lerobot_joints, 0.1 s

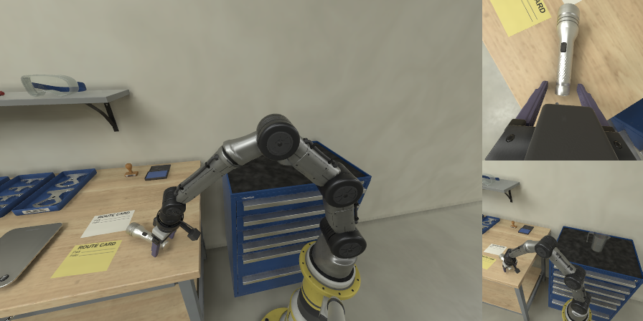R joints -33 19 25 88 -20 27 40, 468 259 19, 40 7 -91, 17 -98 0, 60. Camera 51 424 534, 49 -73 -48, -83 -56 0
{"j1.pos": -33.1, "j2.pos": 18.9, "j3.pos": 24.6, "j4.pos": 88.3, "j5.pos": -20.5, "j6.pos": 27.4, "j7.pos": 39.5, "grip.pos": 75}

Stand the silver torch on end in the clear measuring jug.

{"j1.pos": -33.1, "j2.pos": 18.9, "j3.pos": 24.6, "j4.pos": 88.2, "j5.pos": -20.5, "j6.pos": 27.4, "j7.pos": 39.5, "grip.pos": 25}
